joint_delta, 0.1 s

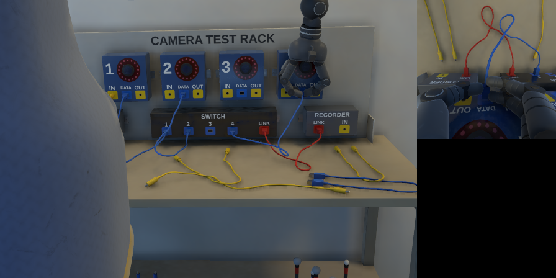R joints 98 52 -111 60 -71 14 19, 919 -647 969, 13 8 -99, 14 99 10, 6, tips 0 -17 159, 15 9 160, -15 15 160. Torso joints 749. Camera -501 -284 1294, 95 -5 -30, -6 -100 -3

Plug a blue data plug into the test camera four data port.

R498493499488500504495494t500520487i500484490m500483491
